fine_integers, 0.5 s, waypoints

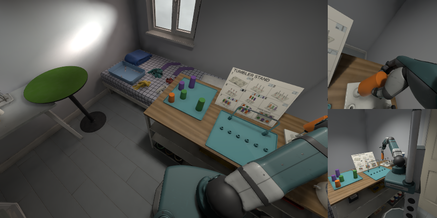R 514 -598 226, 0 1 -100, 58 -81 -1, 42, tips 16 18 124, 24 75 125, 7 75 126. Base. Camera 13 187 765, 60 12 -79, 20 -98 0
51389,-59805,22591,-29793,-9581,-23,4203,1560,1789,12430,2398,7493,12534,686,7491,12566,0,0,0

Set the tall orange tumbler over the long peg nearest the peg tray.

51074,-60530,22323,-29844,-9619,-47,2753,1630,2922,12245,2375,6912,12463,669,6989,12406,67,-1,-10
